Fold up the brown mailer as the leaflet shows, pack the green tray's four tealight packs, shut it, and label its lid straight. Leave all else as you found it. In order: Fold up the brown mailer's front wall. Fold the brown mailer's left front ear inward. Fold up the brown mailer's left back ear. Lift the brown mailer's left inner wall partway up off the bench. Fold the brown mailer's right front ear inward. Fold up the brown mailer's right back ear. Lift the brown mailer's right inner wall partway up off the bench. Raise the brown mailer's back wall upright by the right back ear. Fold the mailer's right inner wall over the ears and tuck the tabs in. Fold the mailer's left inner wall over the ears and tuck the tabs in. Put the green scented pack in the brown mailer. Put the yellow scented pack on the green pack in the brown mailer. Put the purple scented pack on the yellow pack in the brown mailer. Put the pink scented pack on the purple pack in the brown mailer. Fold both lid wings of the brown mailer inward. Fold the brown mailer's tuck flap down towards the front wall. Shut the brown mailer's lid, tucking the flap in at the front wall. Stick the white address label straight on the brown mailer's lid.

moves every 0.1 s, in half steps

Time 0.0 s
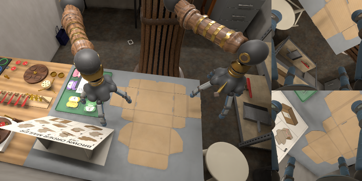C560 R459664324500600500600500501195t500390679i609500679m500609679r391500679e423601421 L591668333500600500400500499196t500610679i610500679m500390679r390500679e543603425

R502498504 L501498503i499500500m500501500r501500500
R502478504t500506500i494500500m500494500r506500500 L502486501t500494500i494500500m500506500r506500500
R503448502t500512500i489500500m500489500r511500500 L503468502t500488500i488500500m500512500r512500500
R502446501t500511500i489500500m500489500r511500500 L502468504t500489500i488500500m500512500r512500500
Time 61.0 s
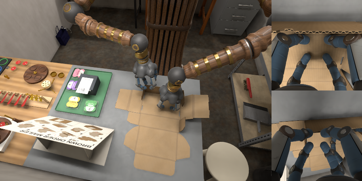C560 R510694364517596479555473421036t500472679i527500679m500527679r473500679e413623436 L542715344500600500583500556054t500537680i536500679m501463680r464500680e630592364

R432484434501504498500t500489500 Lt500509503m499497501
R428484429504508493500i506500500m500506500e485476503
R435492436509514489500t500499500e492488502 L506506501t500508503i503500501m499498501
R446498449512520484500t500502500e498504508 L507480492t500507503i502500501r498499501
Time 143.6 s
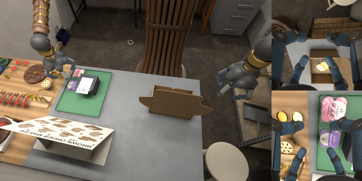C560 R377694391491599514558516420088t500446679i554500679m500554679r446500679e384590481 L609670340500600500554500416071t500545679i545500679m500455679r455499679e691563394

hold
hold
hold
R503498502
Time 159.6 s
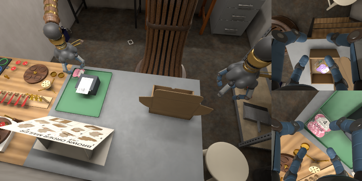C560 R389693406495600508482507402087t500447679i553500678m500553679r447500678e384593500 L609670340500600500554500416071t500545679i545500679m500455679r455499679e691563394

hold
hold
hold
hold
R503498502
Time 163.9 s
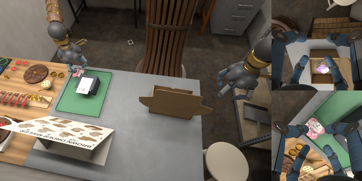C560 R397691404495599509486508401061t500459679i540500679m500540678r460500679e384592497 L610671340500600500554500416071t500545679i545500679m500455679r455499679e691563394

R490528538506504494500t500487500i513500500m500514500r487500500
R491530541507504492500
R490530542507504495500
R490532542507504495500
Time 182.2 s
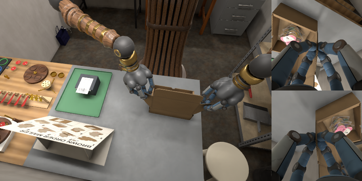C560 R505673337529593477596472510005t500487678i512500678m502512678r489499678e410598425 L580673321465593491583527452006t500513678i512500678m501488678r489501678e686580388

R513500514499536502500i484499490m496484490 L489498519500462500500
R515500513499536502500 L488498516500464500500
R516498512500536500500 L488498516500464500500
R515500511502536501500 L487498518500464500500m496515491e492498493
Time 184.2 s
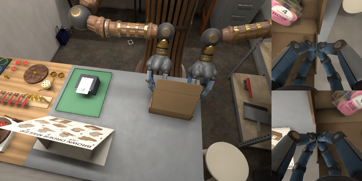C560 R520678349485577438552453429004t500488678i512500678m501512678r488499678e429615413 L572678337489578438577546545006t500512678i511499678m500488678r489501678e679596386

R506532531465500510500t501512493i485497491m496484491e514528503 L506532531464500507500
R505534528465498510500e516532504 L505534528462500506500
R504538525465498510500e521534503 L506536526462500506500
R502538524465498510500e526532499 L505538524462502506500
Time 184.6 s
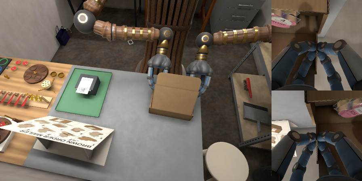C560 R521684354481557420556439444004t500488678i512500678m500512678r488499678e432621414 L573685342485557419574561529005t500512677i511499678m500488678r489501678e682611394

R501540523465498510500e531534497 L505538524462502506500
R502532517473500508500e527528497 L504530518470502504500t499490494i487503492m495515490r515497490
R500516509486500504500e516514500 L501514510
hold
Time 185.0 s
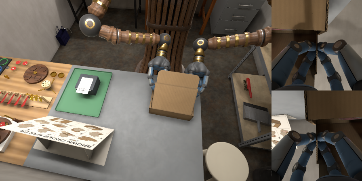C560 R521688356480542411558433455004t500488678i512500678m500512678r488499678e437626414 L574689345483542411572567518005t500512677i511499678m500488677r489501678e682621399

hold
hold
R499500506499500502500t500506496i492498495m498492495r507502496
R501500510t500501500i499500500m500499500r501500500
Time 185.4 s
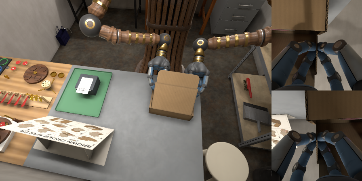C560 R521688357480541411559433455005t500487678i512500678m501512679r488499678e438626414 L574689345483543411572567518005t500512677i511499678m500488677r489501677e682621400

R502500513497500501500t500499500i501500500m500501500r499500500 Lt499490494i488503493r516497490
R502500517497500501500t500498500i501500500m500501500r498500500 Lt499490494
R506498533t500498499i502499499m499502499r498500499 Lt499490494
R509494549t500498499i503499499m499502499r498500499e503528515 Lt499490494
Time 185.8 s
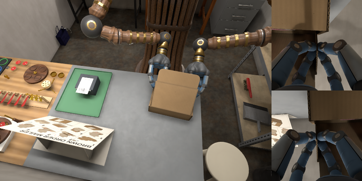C560 R523688362480540411559433456011t500484678i514500678m501514679r485499678e438628414 L574689345483543411572567518006t500512677i511499678m500487677r489500677e682621399

R507490557t500493500i507500500m499508500r492501500e500530521 Lt499490495
R496488555504500498500t500492500e492514518 Lt499490495
R465490545515500497500t500495501i505500501r494501501e458484522 Lt499490494i488504493r517497489
R434490532525500496500i503500501e423460535 Lt499490494
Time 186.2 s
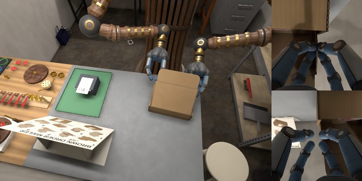C560 R519686373481548414558435451025t500477679i521500679m500522679r479500678e434630419 L574689345483542411572567518005t500512678i511499678m500487678r489500677e682621399

R417488524528500495500e405444545 Lt499491494
R418486523529500493500t500501500e408436549 Lt499491495r517497490
R440472509532500493500e423434539 Lt499491494r516497490
R461458492536500493500e440432526 Lt499491494
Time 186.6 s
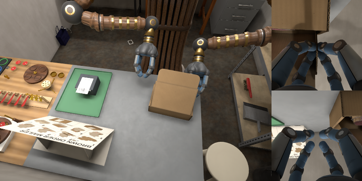C560 R505684376483564425556444439024t500478679i521500679m500522679r478500679e415617428 L574689345483542411573566518006t500512677i511499678m500487677r489500678e682621399

R473450483536498493500e453432517 L499500502t498490494i489504494
R476446482536498493500e461432512 Lt498490495
R480444482536498493500e472436505 Lt498490495
R489442480536498493500e483438493 Lt498490495
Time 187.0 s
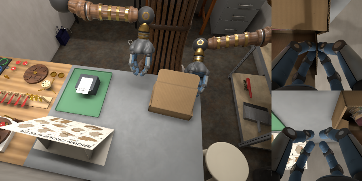C560 R499672373489585449554462425024t500478679i522500679m500522679r478500679e407603431 L574689345483542411573566518005t500512678i511499678m500487677r489500678e682621399

R502438476536498493500e499442477 Lt498491494
R514432471537498491500e516446463 Lt498491494r516496490
R528428467537498491500e528452451 Lt498491494
R540428465534498492500e543458440 Lt498490494i489505494
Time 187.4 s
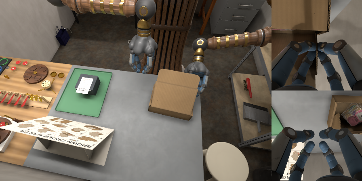C560 R502659368494595471554478418024t500478679i522500679m500522679r478500679e409591424 L574689345483542411572567518005t500512677i511499678m500487677r489500678e682621399

R562438464532498493500e562472427 Lt498490494m495515491
R580454460528498495500e579482418 Lt498490494
R592478463521498496500e589492419 Lt498491494
R600494465514500496500e595498425 Lt498491494
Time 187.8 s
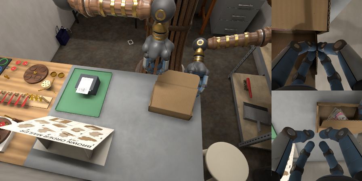C560 R522649359499600493554495416024t500478679i522500679m500522679r478500679e425585408 L574689345483543411572567518006t500512677i511499678m500487677r489500678e682621400

R601500468511500497500e592502435 Lt498491494i490505494
R598504468508498498500e598506441 Lt498490494
R594522473505500498500e588516453 Lt498490494
R582540482e577524465 Lt498490495
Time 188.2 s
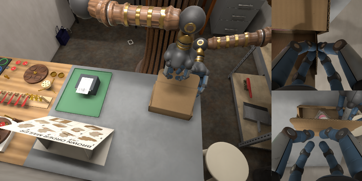C560 R544653352500600500554501416024t500478679i522500679m500522679r478500679e446586394 L574689345483542411572567518006t500512677i512499678m500487677r489500678e682621399

R546532492499500497500 Lt498490495
R512510500 Lt498490495m494515491
R496500502 Lt498490494i490505495r517496489
Lt498490494
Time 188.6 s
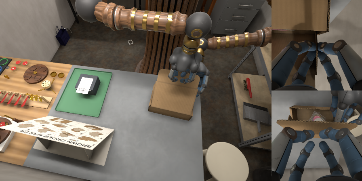C560 R548655351501600500554500416024t500478679i522500679m500522679r478500679e451589392 L574689345483542411573566518005t500512678i512499678m500487677r489500678e682621399

Lt498490494r516496490
Lt498490494
R501504507499502502500t500502499i497500499m500497499r502500499 Lt498491494
R505512519500508500500t500507497i490500495m500490495r509500496 Lt498491494r517496489
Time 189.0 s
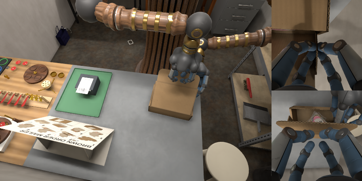C560 R548656352500600500553500415022t500479678i520500679m500521679r479500678e451589392 L574689345483543411572567518006t500512677i512499678m500487677r489500678e682621400

R506514522500510500500t500502499i497500498m500496498r503500498 Lt498491494
Rt500506497i491500495m500490495r509500495 Lt498490495
Rt500509495i487500492m500487492r514500492 Lt498490494r516495490
Rt500510495i485500492m500485492r515500492 Lt498490494
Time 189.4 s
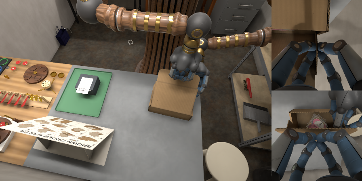C560 R549658354500600500550500413004t500487675i511500673m500511673r489500673e452591392 L574689345483543411572567518006t500512677i512499678m500487677r489500678e682621399

Ri490500494m500490494r510500494 Lt498490494
R498500503t500493504i509500505m500508505r491500505 Lt498491494
Ri510500506m500509506r491501506 Lt498491494
R497500505 Lt498491494
Lt498490494
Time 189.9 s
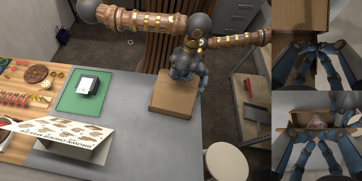C560 R549658354500600500550500414017t500481678i519500678m500518679r482500678e451591392 L574689345483542411572567518006t500512677i512499678m500487677r489500678e682621399

Lt498490495
Rm500501500r499500500 Lt498490495
Lt498490494
Lt498493496i492504496m496512494r512496493
L500498504497502501500t500498499i497501499m498504498r504499498
L503500506497506501500t500501500i501500500m500499500r499500500
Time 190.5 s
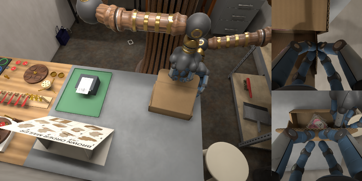C560 R549658355500600500550500414020t500481678i520500679m500520679r480500679e451591392 L574689345482542411573567516007t500513678i512499678m500487678r488500678e682621400

L503500506497508501500t500501500i501500500r499500500
L503498511497506501500t500502499i502501499m499498499r498500499
L507494529497504501500t500502499i502501499m499498499r498500499
L509492549t500506500i507501500m499494500r493500500
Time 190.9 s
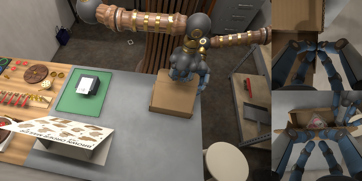C560 R549658354500600500550500414020t500481678i520500679m500520679r480500679e451591392 L576689349478540411573568512013t500516677i514499677m500484678r486500677e685619401

L517490555500500500500t500514501i514501501m499487500r487500501
L527488550505498498500t500520501i518500501m500483501r483500501e523484513
Rt500499501 L548488525515500494500t500519501i519500501m500481501r481500501e537444507
L570490498523500492500t500517500i519500501m500481501r480500501e553406507
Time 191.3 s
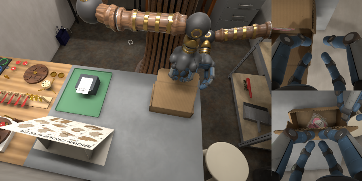C560 R549658355500600500550500414019t500481679i520500679m500520679r480500679e451591393 L584687357479547414574565517052t500537679i533500678m500466678r468500678e691615405

L581490486527500492500t500516501i519500501m500481501r480500501e556382506
L578488484529500493500t500516500i519500500m500482500r481500500e546372503
L554490473532504495500
L527490460533508498500m500493500
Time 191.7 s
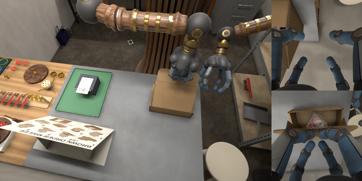C560 R549658355500600500550500414020t500481679i520500679m500520679r480500679e451591393 L599686352480566428577556530088t500554679i553500679m500447679r447500679e701588406

L514492451535508499500
L512492450535508499500
L510492450535508499500
R501502507t500499500 L506492448535508499500e434380451
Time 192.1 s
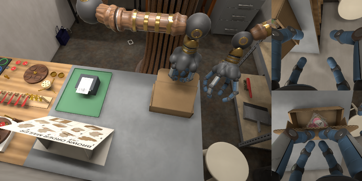C560 R549658355500600500550500413020t500481679i520500679m500520679r480500679e451591393 L601686342476582449579547539090t500555679i555500679m500446679r446500678e695561398

R505518524 L499492449534508501500e423394449
R510536540 L493494452531508502500e400396441
R508536539 L490494460523506499500e390410442
R503526527 L491496474514502499500
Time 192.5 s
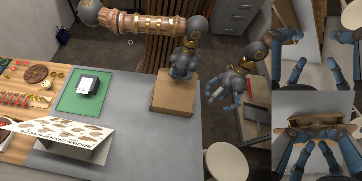C560 R550665361500600500550500414019t500481678i520500679m500520679r480500679e451595393 L600685332473591467581540543090t500555679i555500679m500445679r446500678e677540387

R502516517t500498501 L493496484510502499500
R504514514 L494498490509502500500e441474474
R502514513 L494500490507502499500e448482478
R502514513 L493500487507502499500e448486478
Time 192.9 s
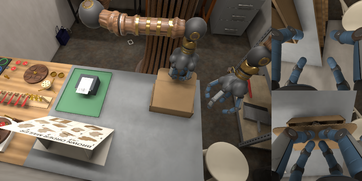C560 R551668363500600500550500414020t500480679i520500679m500520679r480500679e451597394 L599685329473592473581537545090t500555679i555500679m500445679r446500678e666533383

R501514514t500498501 L491498483507502499500e452488480
R501514514 L493500484508502498500e466498483
R502516513 L491500488508502498500e480508486
R503524515 L486500480510502499500
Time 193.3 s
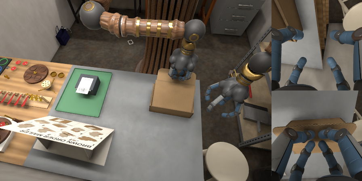C560 R552672366500600500550500414020t500480679i520500679m500520679r480500679e452599394 L597685324473594479582534546090t500555679i555500679m500445679r446500678e659531380

R504538521e502520505 L479500468516504500500
R505546524e503526506 L479500460522504501500
R505548524497500501500t500498501e503526506 L473500450526506503500
R504552525496500500500e505530507 L460504441529508502500
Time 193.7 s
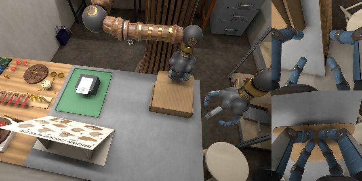C560 R553682370500600499550499414020t500480679i520500679m500520679r480500679e452604395 L592686314472596498584526548090t500555679i555500679m500445679r446500678e668551378

R504550525493500501500e505528507 L443510442530506501500
R501546526490500501500t500499501e506524506 L422518451527506501500
R502542524487500502500e507520504 L411526466522504501500
R505542524487500502500e511522504 L407532482515502502500
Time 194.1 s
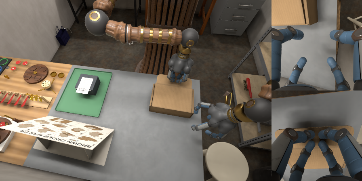C560 R554693375498600491550493414020t500480679i520500679m500520679r480500679e453609397 L575691305470594519586517549090t500555679i555500679m500445679r446500678e651571368

R504532521490500501500e510518503 L405532492508502502500
R502516513 L406532495506500501500
L408534496508500502500
R499500502500500500500 L416536503509502500500
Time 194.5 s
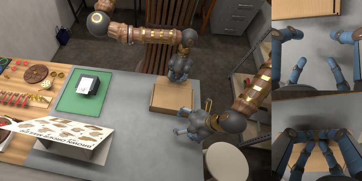C560 R555696377498599488550491414020t500480679i520500679m500520679r480500679e454612397 L555699304469591526586515549090t500555679i555500679m500445679r446500678e632585364

L431540509507502499500
Rt500499500 L445540515505502498500
R500504504492500502500 L466534524508504498500
R501516510477500508500 L485522531511506497500
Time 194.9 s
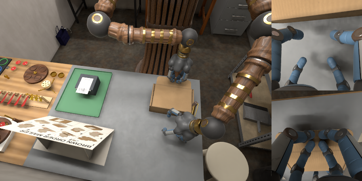C560 R555697377496599484550488415020t500480679i520500679m500520679r480500679e455612397 L544707308471590534587510547090t500555679i555500679m500445679r446500678e616596364

R503524515465500510500 L497512526511504497500
R502528517462500511500 Le466514504
R501528514462500511500t500501500
R501528510463502509500i500501500
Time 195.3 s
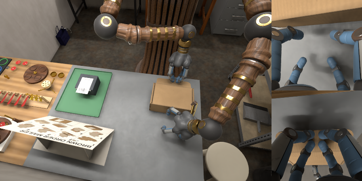C560 R555701379489589456552468421020t500480679i520500679m500519678r480500679e462614396 L544708310473589537588508547090t500555679i555500679m500445679r446500678e612598364

R501528507465502510500e548518493 L501500503
R499526502464500512500e553516491
R498526496464500512500e553520496
R498526496464500512500i501499500m502502501e556524499
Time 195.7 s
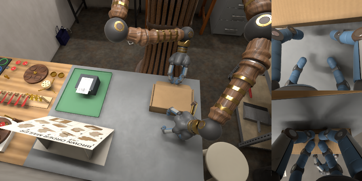C560 R555706378483573434555451432019t500481679i518501678m499519678r480500679e473619394 L544708310473589537588508547090t500555679i555500679m500445679r446500678e612598364

R497522498462500511500e556526502
R498520499463500509500e556530506
R498516499471502507500e545522505
R498508499486502504500e523510504
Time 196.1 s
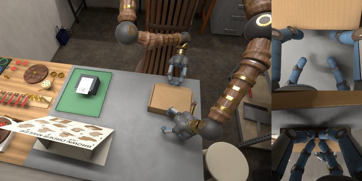C560 R555709377479555419558440445020t500481679i520500678m500520679r480501679e485624395 L545708310473589537588508546090t500555679i555500679m500445679r446500678e612598364

R498494496496500502500
R495478493497500501500r501499501
R493468487495500502500m501501501r500499501
R494464485m500501501 Li500501500
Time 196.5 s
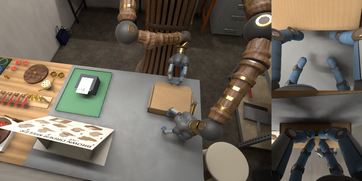C560 R554704375478553418559440446022t500479680i520498678m501520679r481499679e485623394 L545708309473589537588508546090t500554679i552498678m500445679r446500678e612598364

R495460484497500501500 Li502502501
R495460481i500502501m499500500e489470487 Li503503501
R494462478t500502499i500503501m499500500r499500500 Lt500501501i504503501
R492462477 Li505504501
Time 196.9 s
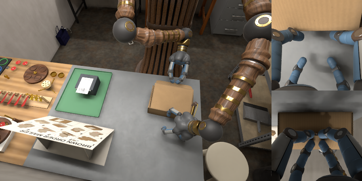C560 R554697373478552418559440446022t500479680i520498679m501520679r481499679e483617392 L545708309472588538588508546090t500554679i552498678m500445679r446500678e612598364

R493462475t500503498i499504500r499501499
R491466474m499500500 Li506504501
R491474472500502500500m499500500r500501500 Li507505501
R490484469e482474492 Li508505502
